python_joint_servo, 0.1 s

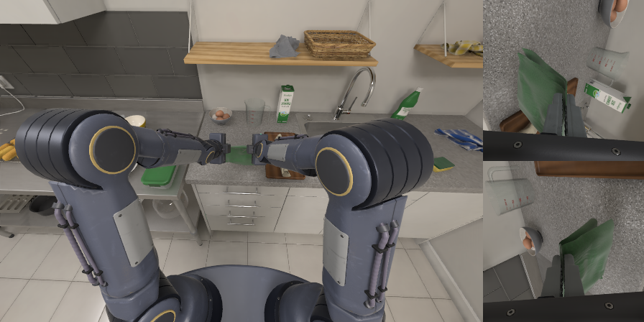R joints -49 39 -34 105 26 -4 -102, 589 -16 185, 75 22 -62, -64 -1 -77, 2. L joints -34 31 -27 110 -25 -6 -64, 587 92 185, 75 -25 -61, 63 1 77, 3. Torso joints 592. Base. Head 3 48. Camera 52 5 694, 67 3 -74, 5 -100 0
right.servo_j([-0.862, 0.686, -0.597, 1.837, 0.451, -0.069, -1.776])
right.gripper.move(0.002)
left.servo_j([-0.597, 0.534, -0.475, 1.921, -0.433, -0.112, -1.109])
left.gripper.move(0.003)
torso.move(0.592)
base.move(0.000, 0.000, 0.000)
head.move(0.052, 0.835)

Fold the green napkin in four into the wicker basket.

right.servo_j([-1.002, 0.646, -0.759, 1.799, 0.460, 0.065, -1.757])
right.gripper.move(0.000)
left.servo_j([-0.637, 0.445, -0.458, 1.876, -0.444, 0.029, -1.101])
left.gripper.move(0.001)
